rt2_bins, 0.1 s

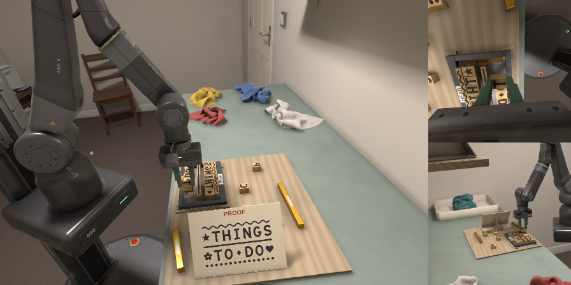R 366 134 67, 0 0 -100, -89 -46 0, 27. Base. Camera 681 -294 519, -38 76 -53, 92 39 -9

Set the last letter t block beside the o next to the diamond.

0 128 128 125 128 128 128 198 128 128 128
